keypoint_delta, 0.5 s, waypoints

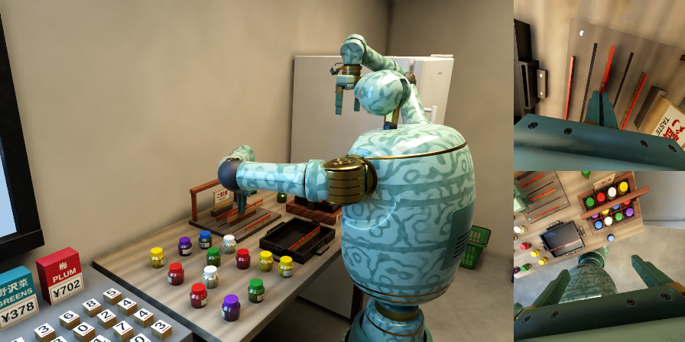R 329 191 1321, 0 100 0, 71 0 70, 110. L -53 570 1284, -2 100 1, -79 -2 61, 3. Base. Camera 642, 0 31 95, 100 -1 0

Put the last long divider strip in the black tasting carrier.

R500500500500500500500500500 L632500400506501495499501501 B500500500
